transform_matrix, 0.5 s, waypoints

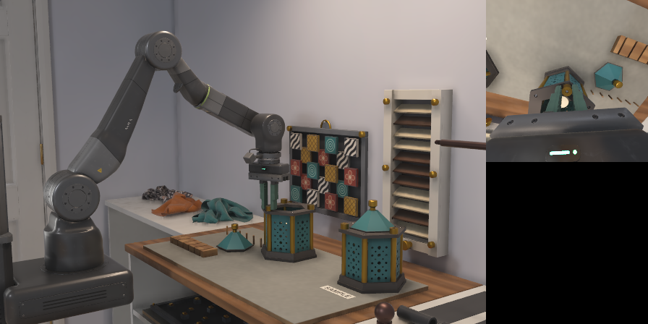R 598 -95 990, 0 0 -100, -39 92 0, 20. Base. Camera -364 -1486 1325, 53 84 -12, 85 -53 -1
matrix: -0.922 -0.387 0.002 0.598 -0.387 0.922 -0.001 -0.095 -0.001 -0.001 -1.000 0.990; gripper: 0.020
base: 0.000 0.000 0.000

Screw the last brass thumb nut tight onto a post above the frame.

matrix: -0.868 -0.496 0.000 0.598 -0.496 0.868 0.000 -0.095 0.000 0.000 -1.000 0.990; gripper: 0.035
